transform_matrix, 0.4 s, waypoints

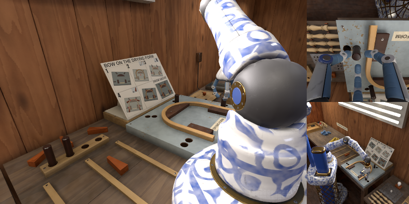R -191 -512 104, 1 1 -100, 98 18 1, 39, tips 0 -27 146, 24 14 147, -24 14 146. Base. Camera 283 223 414, -13 -92 -37, -98 17 -6
matrix: -0.181 0.983 0.005 -0.191 0.983 0.181 0.012 -0.512 0.011 0.007 -1.000 0.104; gripper: 0.039; thumb: 0.000 -0.027 0.146; index: 0.024 0.014 0.147; middle: -0.024 0.014 0.146
base: 0.000 0.000 0.000

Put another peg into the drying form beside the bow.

matrix: -0.181 0.984 -0.003 -0.059 0.984 0.181 0.004 -0.478 0.005 -0.002 -1.000 0.126; gripper: 0.040; thumb: 0.000 -0.028 0.146; index: 0.024 0.014 0.146
base: 0.000 0.000 0.001
